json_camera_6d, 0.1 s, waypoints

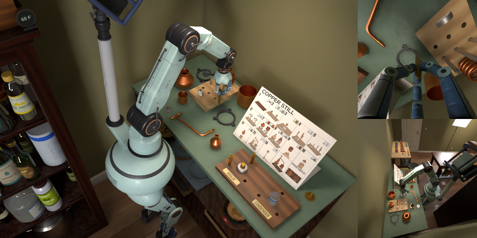R 221 -144 1640, 0 65 76, 59 -61 53, 8, tips 0 -10 146, 11 6 146, -11 7 146. Base. Camera 2157, 0 -66 -75
{"arm": {"position": [0.221, -0.144, 1.640], "rotation": [-0.808, -0.448, 0.383, 0.589, -0.612, 0.528], "gripper": 0.008, "thumb": [0.000, -0.010, 0.146], "index": [0.011, 0.006, 0.146], "middle": [-0.011, 0.007, 0.146]}, "base": [0.000, 0.000, 0.000]}

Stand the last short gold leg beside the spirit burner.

{"arm": {"position": [0.231, -0.109, 1.599], "rotation": [-0.821, -0.428, 0.378, 0.571, -0.618, 0.541], "gripper": 0.000, "thumb": [0.000, 0.004, 0.139], "index": [-0.007, -0.004, 0.135], "middle": [0.005, -0.003, 0.136]}, "base": [0.000, 0.000, 0.000]}
